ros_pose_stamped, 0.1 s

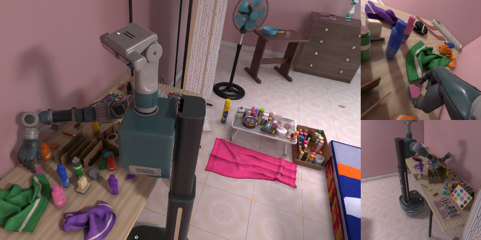R 575 -98 37, 0 0 -100, -11 99 0, 25, tips 15 19 124, 16 74 125, 6 44 74, -10 41 66, -22 39 60. Base. Camera -71 654 988, 1 -79 -61, -99 -9 9
pose: {position: {x: 0.5750, y: -0.0978, z: 0.0366}, orientation: {x: 0.056, y: -0.998, z: 0.000, w: 0.002}}
gripper: {position: 0.0247}
thumb: {thumb_x: 0.0152, thumb_y: 0.0192, thumb_z: 0.1242}
index: {index_x: 0.0156, index_y: 0.0741, index_z: 0.1254}
middle: {middle_x: 0.0063, middle_y: 0.0437, middle_z: 0.0742}
ring: {ring_x: -0.0096, ring_y: 0.0406, ring_z: 0.0661}
little: {little_x: -0.0215, little_y: 0.0390, little_z: 0.0598}
base: {forward: 0.0000, left: 0.0000, turn_left: 0.000}

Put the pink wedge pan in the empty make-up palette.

pose: {position: {x: 0.5735, y: -0.1002, z: 0.0328}, orientation: {x: 0.043, y: -0.999, z: -0.001, w: 0.003}}
gripper: {position: 0.0250}
thumb: {thumb_x: 0.0153, thumb_y: 0.0192, thumb_z: 0.1242}
index: {index_x: 0.0155, index_y: 0.0733, index_z: 0.1254}
middle: {middle_x: 0.0065, middle_y: 0.0438, middle_z: 0.0741}
ring: {ring_x: -0.0095, ring_y: 0.0406, ring_z: 0.0662}
little: {little_x: -0.0214, little_y: 0.0390, little_z: 0.0598}
